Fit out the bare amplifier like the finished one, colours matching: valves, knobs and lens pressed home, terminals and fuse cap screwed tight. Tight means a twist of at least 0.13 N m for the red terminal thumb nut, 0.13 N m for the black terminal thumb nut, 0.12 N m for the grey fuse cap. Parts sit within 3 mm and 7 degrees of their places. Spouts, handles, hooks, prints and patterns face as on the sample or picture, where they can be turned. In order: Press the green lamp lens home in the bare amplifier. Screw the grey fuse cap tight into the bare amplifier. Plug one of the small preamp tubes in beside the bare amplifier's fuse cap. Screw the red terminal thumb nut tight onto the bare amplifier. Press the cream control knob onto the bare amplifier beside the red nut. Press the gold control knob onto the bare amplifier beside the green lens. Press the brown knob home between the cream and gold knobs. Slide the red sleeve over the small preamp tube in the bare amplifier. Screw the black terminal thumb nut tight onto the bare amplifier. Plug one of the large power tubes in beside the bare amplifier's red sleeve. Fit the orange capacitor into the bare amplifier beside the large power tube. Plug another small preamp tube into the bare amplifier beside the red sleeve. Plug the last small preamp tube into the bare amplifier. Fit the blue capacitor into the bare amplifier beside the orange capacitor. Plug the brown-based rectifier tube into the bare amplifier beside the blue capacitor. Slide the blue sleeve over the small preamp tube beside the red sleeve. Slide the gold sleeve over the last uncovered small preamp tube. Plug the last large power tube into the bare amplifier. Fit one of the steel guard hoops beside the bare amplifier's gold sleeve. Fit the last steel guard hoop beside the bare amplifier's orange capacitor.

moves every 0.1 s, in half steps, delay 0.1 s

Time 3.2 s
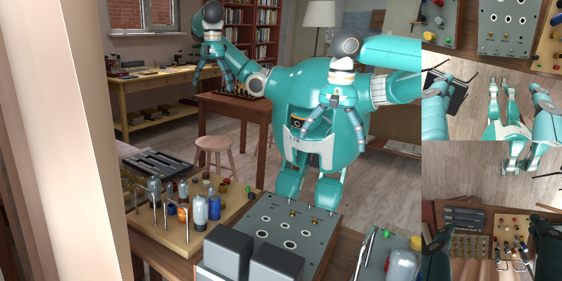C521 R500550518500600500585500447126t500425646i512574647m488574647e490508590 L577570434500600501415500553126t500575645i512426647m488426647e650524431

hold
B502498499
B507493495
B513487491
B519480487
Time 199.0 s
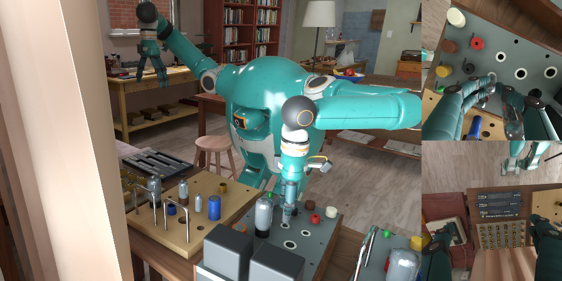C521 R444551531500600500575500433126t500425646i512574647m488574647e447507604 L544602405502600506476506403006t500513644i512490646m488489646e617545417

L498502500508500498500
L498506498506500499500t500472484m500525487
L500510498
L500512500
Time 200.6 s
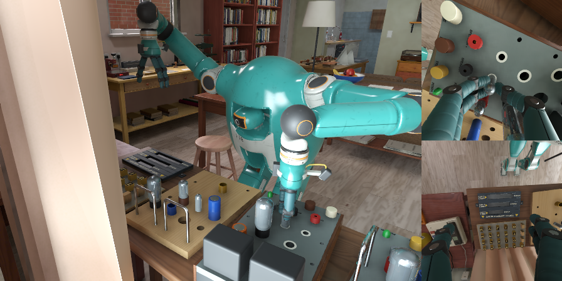C521 R444551531500600500575500433126t500425646i512574647m488574647e447506604 L544606405502600509476509403006t500512643i512489645m488488645e616547417

L498504500
L498504500500500500500
hold
hold
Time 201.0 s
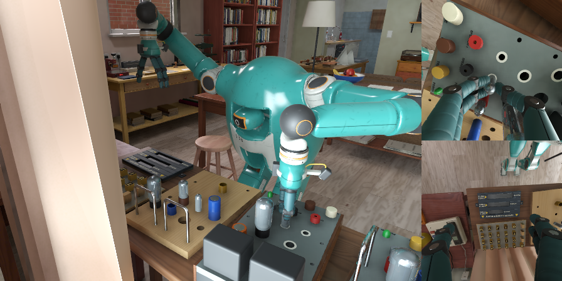C521 R444551531500600500575500433126t500425646i512574647m488574647e447507604 L544606405503600510476510403006t500512643i512489645m488488646e615547417

L498502502
hold
L498500500
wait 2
L498502500t500485493i500513495m500513495
Lt500499500i500501500m500501500
Lt500501500i500499500m500499500
L498504500t500502500i500498500m500497500
Lt500503500i500497500m500497500
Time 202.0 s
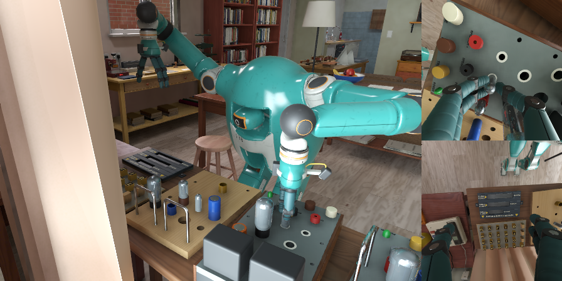C521 R444551531500600500575500433126t500425646i512574647m488574647e447507604 L544606405503600509476510403010t500514644i512488646m488487646e615547417

L498502502t500506500i500492500m500493500
L498492502t500509501i500490500m500492500
L498478500t500506501i500491500
L497454503500502500500t500503501i500496500
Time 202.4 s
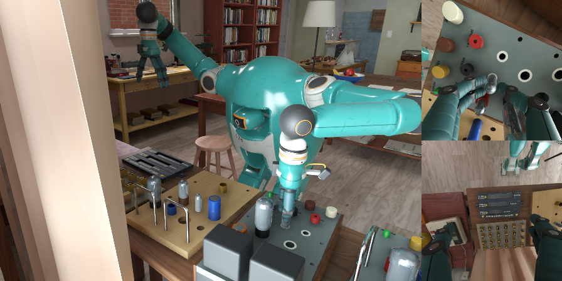C521 R444551531500600500575500433126t500425646i512574647m488574647e447507604 L544606405503600510476510403021t500519644i512481646m488481646e615547417

L489434506500504500500t500501501i500499501m500499501
L471426517500508500500i500501501
L451432527500510500500
L432458537500512500500i500501500
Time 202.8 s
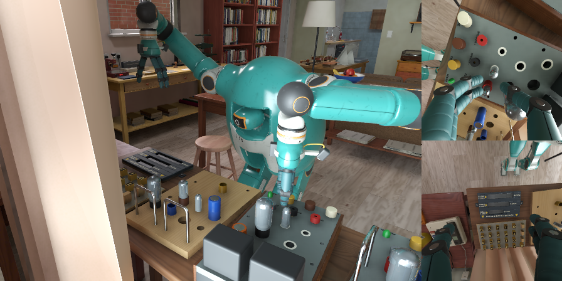C521 R444551531500600500575500433126t500425646i512574647m488574647e447507604 L541593407503600509473510404028t500523645i512477647m488478647e612544416

L420488546500514500500
L418516546498514500500
L418530546498514500500
L420538546500514500500e422520498
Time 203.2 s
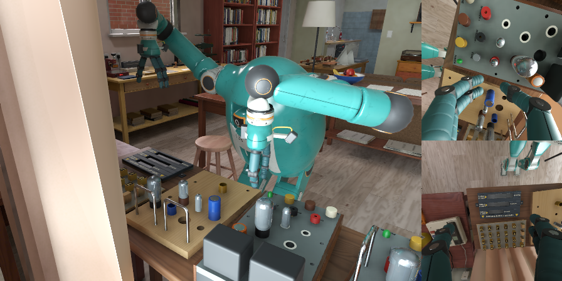C521 R444551531500600500575500433126t500425646i512574647m488574647e447507604 L525589416504600508463509407028t500523645i512478647m488478647e596546413

L421544544500514502500e423520502
L421546544498514502500
L421548544498514500500
L421544544498514502500
